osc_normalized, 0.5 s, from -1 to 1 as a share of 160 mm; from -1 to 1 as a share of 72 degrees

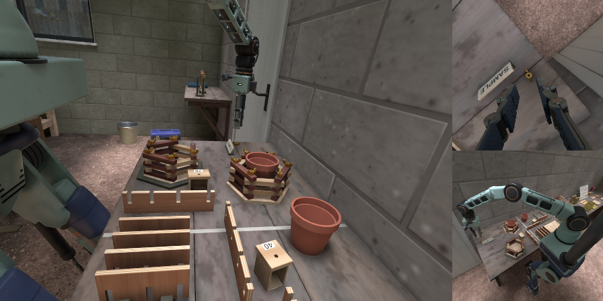R 523 456 101, -1 0 -100, 44 90 -1, 30. Base. Camera 330 -398 334, 16 91 -38, 99 -14 8

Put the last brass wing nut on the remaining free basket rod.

[0.014, 0.004, -0.212, -0.001, -0.002, 0.011, 0.56, 0.000, 0.000, 0.000]
